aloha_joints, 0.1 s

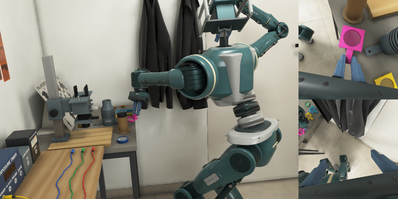R joints 45 118 25 127 -38 105 -134, 190 -299 422, 42 1 -91, 1 -100 -1, 110. L joints 84 0 -99 53 -101 107 -24, 528 88 48, -11 48 -87, 97 23 0, 15. Torso joints 262. Base. Camera -567 1197 562, 64 -72 -27, -76 -65 -7
[1.472, 0.005, -1.729, 0.925, -1.765, 1.862, -0.419, 0.13, 0.789, 2.062, 0.440, 2.221, -0.664, 1.827, -2.342, 1.00, 0.262, 0.000, 0.000, 0.000]

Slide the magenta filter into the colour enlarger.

[1.632, 0.069, -1.829, 1.149, -1.596, 1.844, -0.383, 0.07, 0.794, 2.057, 0.437, 2.228, -0.666, 1.827, -2.339, 1.00, 0.264, 0.000, 0.000, 0.000]
